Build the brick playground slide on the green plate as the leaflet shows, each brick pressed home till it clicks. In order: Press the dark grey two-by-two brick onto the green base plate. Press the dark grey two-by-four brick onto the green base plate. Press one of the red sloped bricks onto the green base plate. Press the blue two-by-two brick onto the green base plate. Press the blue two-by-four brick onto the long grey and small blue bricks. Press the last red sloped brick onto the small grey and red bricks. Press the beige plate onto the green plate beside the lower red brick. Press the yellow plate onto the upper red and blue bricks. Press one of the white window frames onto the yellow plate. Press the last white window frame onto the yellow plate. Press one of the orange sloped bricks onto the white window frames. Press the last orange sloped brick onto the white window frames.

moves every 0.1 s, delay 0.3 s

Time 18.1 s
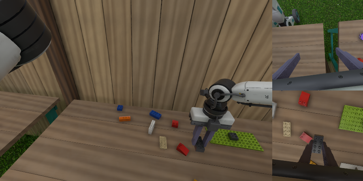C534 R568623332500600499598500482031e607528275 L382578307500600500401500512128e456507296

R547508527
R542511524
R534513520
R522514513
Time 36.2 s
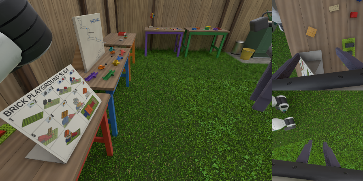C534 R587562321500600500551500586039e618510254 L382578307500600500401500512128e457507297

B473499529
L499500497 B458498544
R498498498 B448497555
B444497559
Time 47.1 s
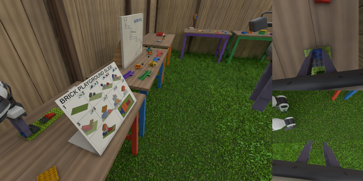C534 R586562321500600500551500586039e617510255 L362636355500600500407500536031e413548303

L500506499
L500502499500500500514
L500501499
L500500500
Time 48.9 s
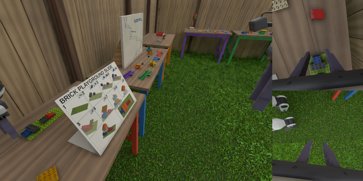C534 R586562321500600500551500586039e617510255 L354626344500600501410500543054e415538304

L469504458500510500500
L469505458500509500500
L469505459500509501500
L469505459500509501500
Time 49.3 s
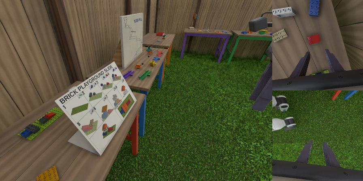C534 R586562321500600500551500586039e617510255 L341627325500600500417500556054e407534300

L470504460499509500500
L473503464499508500500
L478502470500507500500
L484501479500505501500
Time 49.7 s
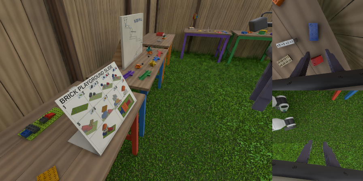C534 R586562321500600500551500586039e617510254 L327629308500600500425500567054e397533295

L489501486500503501500
L495500494
L499500498
L500500500
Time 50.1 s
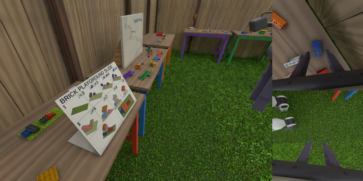C534 R586562321500600500551500586039e617510255 L319630296500600500432500573054e388535289

hold
L500501500
L500505500
L499510501500501500500
L499514501
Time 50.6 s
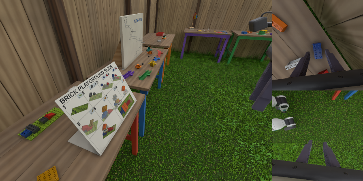C534 R586562321500600500551500586039e617510255 L318630295500600500432500574054e387535288

L500516500500500500460
L500512500500500500460
L500507500500500500460
hold
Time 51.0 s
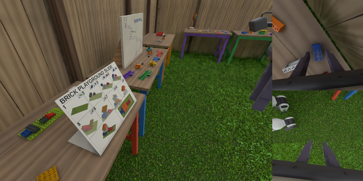C534 R586562321500600500551500586039e617510255 L317635295500600500433500574054e386538287

L500501499500500500460
L500500500500500500490
L500500500500500500490
L500500500500500500490
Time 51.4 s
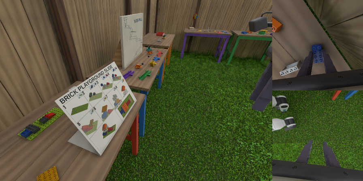C534 R586562321500600500551500586039e617510255 L317638295500600500433500574031e386540287

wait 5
L502491501500502500500
L506481504500503500500
L514473509500507500500
L521470514500512500500e519471512
L526469518500515500500
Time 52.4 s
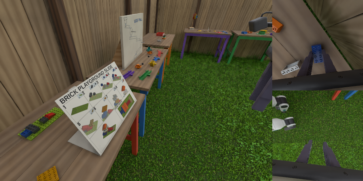C534 R586562321500600500551500586039e618510255 L318635295500600500434500575030e386539287

L529471519499516499500
L530475519499516499500
L530479519500516499500
L527484517500515500500
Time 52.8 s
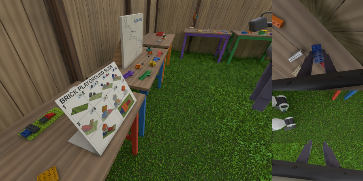C534 R586562321500600500551500586039e617510255 L328622302499600501449499586030e395527292

L522489514499513500500
L516495511500509499500
L511498507500506499500
L506500503
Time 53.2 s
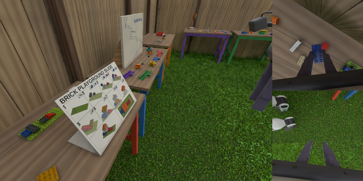C534 R586562321500600500551500586039e617510255 L340614309499600500470500595030e407518296

L502500502
hold
hold
hold
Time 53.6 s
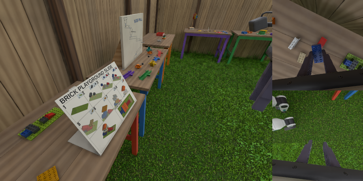C534 R586562321500600500551500586039e617510255 L344613312500600500478500597030e411516297

hold
B499500495
B499500482
L501499501 B500500464
R502500500 B501500449
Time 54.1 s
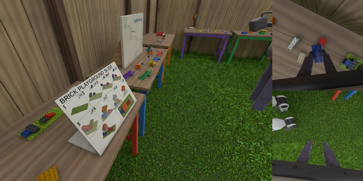C534 R586562321500600500551500586039e617510255 L344613312500600500477500597030e411516297

B500500441
R501500499 L501500501 B500500440
L500500500 B500500447
B500500461
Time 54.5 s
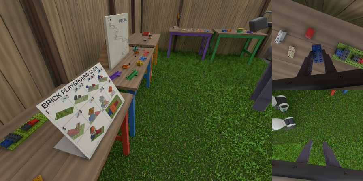C534 R587562321500600500551500586039e616510257 L344613312500600500477500597030e409516295

L499501499 B500500479
R498500500 B502500494
R498500501 L498500498 B509500501
L499500499 B518500502
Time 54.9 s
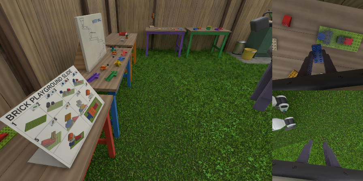C534 R587562321500600500551500586039e617510255 L344613312500600500477500597030e411516297

B527500500
B536500500
B544500500
B550500500
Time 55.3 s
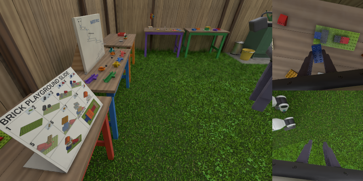C534 R586562321500600500551500586039e617510253 L344613312500600500477500597030e411516296

B556500499
B561500499
B565500500
B567500500
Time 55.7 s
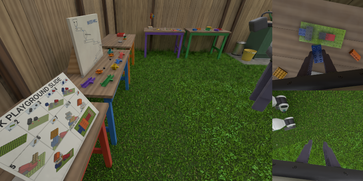C534 R586562321500600500551500586039e617510252 L344613312500600500477500597030e411516294

B569500500
B569500499
B568500500
B567500500
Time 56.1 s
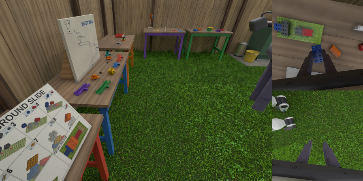C534 R586562321500600500551500586039e617510251 L344613312500600500477500597030e411516294

L500500500 B564500500
B559500499
B553500500
B547500500
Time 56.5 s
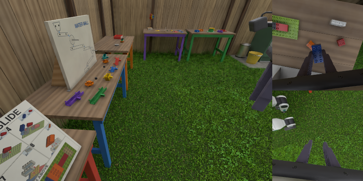C534 R586562321500600500551500586039e617510251 L344613312500600500477500597030e411516294

B540500500
B533500500
B524500500
B515500500
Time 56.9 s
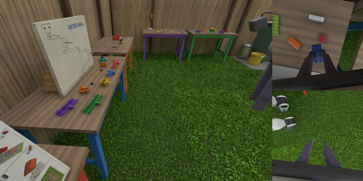C534 R586562321500600499551500586039e617510252 L344613312500600500477500597030e411516295

B507500500
B501500503
B499500510
B500500520
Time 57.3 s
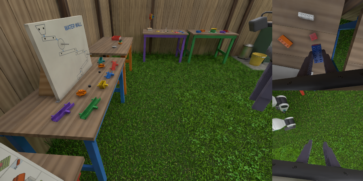C534 R586562321500600499551501586039e617510254 L344613312500600500477500597030e411516297

B501500528
R499500501 L499501500 B500500536
L499500499 B500500543
R499499500 B500500551
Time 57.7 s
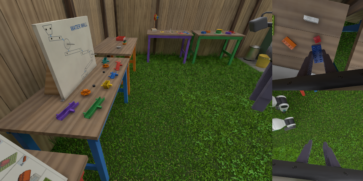C534 R586562321500600500551500586039e618510253 L344613312500600500477500597030e412516298

R499500501 L500500499 B500500557
B500500563
B500500568
L499500500 B500500572
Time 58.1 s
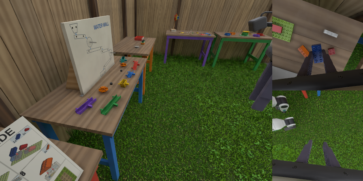C534 R586562321500600500551500586039e618510252 L343613312500600500477500597030e413516299

B500500576
B500500579
L500500499 B500500581
B500500582
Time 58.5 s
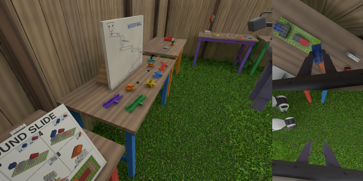C534 R586562321500600499551501586039e618510251 L343613312500600500477500597030e413516300

B500500582
B500500581
B500500580
B500500577
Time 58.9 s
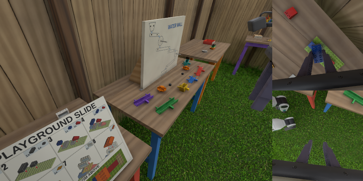C534 R586562321500600499551501586039e618510251 L343613311500600500477500597030e414516300

B500500574
R500500500 B500500570
B500500565
L500500501 B500500559
